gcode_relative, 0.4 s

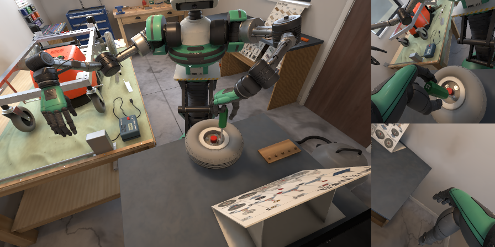R 584 -435 282, 0 0 -100, 89 46 0, 95, tips 15 -8 124, 21 102 126, 4 102 125, -12 103 122, -27 100 104. L 512 123 257, 0 1 -100, 48 88 1, 39, tips 15 -20 124, 23 -74 126, 6 -74 126, -10 -40 60, -21 -39 55. Base. Camera 1016 49 690, -72 -11 -69, -8 99 -7

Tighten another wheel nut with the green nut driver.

T1 G91 G1 X0.0 Y0.0 Z0.0 A0.0 B0.0 C0.0 S95.4
T2 G91 G1 X1.0 Y0.4 Z0.4 A-0.1 B0.0 C44.6 S39.3
T2 M100 (ring) 0.1 -0.6 2.6
T2 M100 (little) -0.4 0.2 1.3
